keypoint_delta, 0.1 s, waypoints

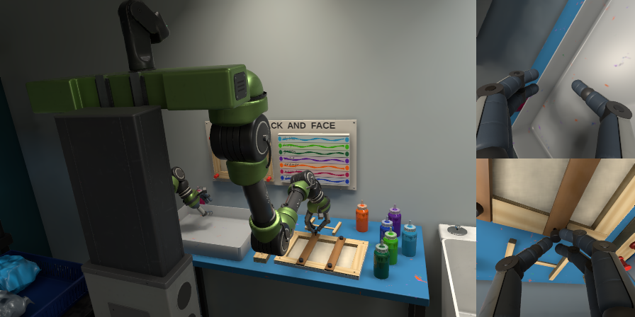R 246 754 1331, -10 98 18, -100 -10 0, 5, tips 0 -13 146, 12 13 147, -12 6 146. L -207 718 1555, 52 64 56, 14 59 -80, 46, tips 0 32 145, 12 -31 147, -12 -31 147. Base. Camera 805, -3 30 95, 100 10 0

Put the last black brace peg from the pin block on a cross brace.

R499503500495499500506500500t500502499i500494498m500500500 L500500500500497503501502496t500500500i500500499m500500499 B500499500
